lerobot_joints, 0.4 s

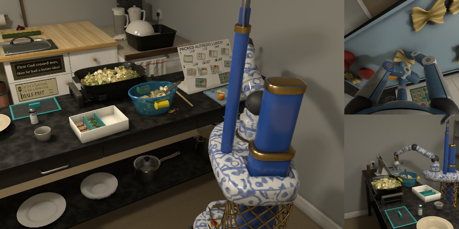R joints -6 54 -30 70 27 63 -88, 628 -105 856, -1 0 -100, 46 89 0, 26, tips 0 28 102, 14 10 147, -14 10 147. Torso joints 493. Base. Camera -1146 469 1690, 87 -6 -50, -6 -100 2
{"j1.pos": -5.9, "j2.pos": 53.8, "j3.pos": -29.8, "j4.pos": 70.0, "j5.pos": 26.7, "j6.pos": 63.3, "j7.pos": -88.2, "grip.pos": 18, "thumb_x.pos": 0.0, "thumb_y.pos": 28.3, "thumb_z.pos": 102.0, "index_x.pos": 13.9, "index_y.pos": 10.2, "index_z.pos": 147.4, "middle_x.pos": -14.2, "middle_y.pos": 10.4, "middle_z.pos": 147.2, "t1.pos": 492.6, "forward.pos": 0.0, "left.pos": 0.0, "turn_left.pos": 0.0}

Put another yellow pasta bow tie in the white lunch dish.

{"j1.pos": -9.5, "j2.pos": 45.6, "j3.pos": -30.4, "j4.pos": 72.2, "j5.pos": 22.9, "j6.pos": 68.5, "j7.pos": -87.0, "grip.pos": 6, "thumb_x.pos": 0.0, "thumb_y.pos": 28.3, "thumb_z.pos": 101.0, "index_x.pos": 11.1, "index_y.pos": 4.4, "index_z.pos": 144.3, "middle_x.pos": -10.9, "middle_y.pos": 4.3, "middle_z.pos": 144.7, "t1.pos": 492.6, "forward.pos": 0.0, "left.pos": 0.0, "turn_left.pos": 0.0}
